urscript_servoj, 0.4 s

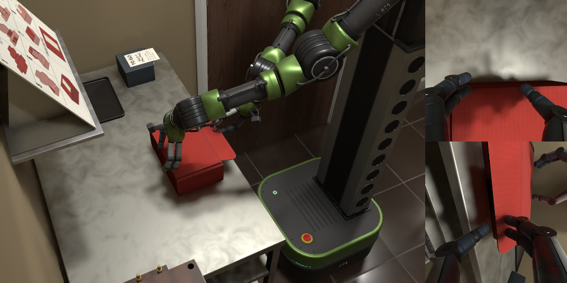R joints -35 -8 86 -12 -64 39, 488 -40 916, 85 0 -53, 53 0 85, 23, tips 0 -19 145, 12 21 147, -12 21 147. L joints -13 35 40 43 -59 71, 699 27 953, 35 0 -94, -12 -99 -4, 79, tips 0 49 145, 12 -48 146, -12 -48 147. Torso joints 836. Base. Camera 960 918 2013, -29 -61 -74, -90 43 0
servoj([-0.6192, -0.1355, 1.4958, -0.2065, -1.1091, 0.6881]) # right
rq_move(208) # right
set_thumb([0.000, -0.019, 0.145]) # right
set_index([0.012, 0.021, 0.147]) # right
set_middle([-0.012, 0.021, 0.147]) # right
servoj([-0.2203, 0.6027, 0.7024, 0.7441, -1.0382, 1.2343]) # left
rq_move(95) # left
set_thumb([0.000, 0.049, 0.145]) # left
set_index([0.012, -0.048, 0.146]) # left
set_middle([-0.012, -0.048, 0.147]) # left
set_torso([0.836])
set_base([0.000, 0.000, 0.0000])

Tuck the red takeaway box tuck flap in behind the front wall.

servoj([-0.6022, -0.1027, 1.4155, -0.2015, -1.0651, 0.6766]) # right
rq_move(238) # right
set_index([0.012, 0.016, 0.146]) # right
set_middle([-0.012, 0.015, 0.146]) # right
servoj([-0.2223, 0.6149, 0.6630, 0.7435, -1.0177, 1.2241]) # left
rq_move(93) # left
set_thumb([0.000, 0.049, 0.146]) # left
set_torso([0.835])
set_base([0.000, 0.000, 0.0001])
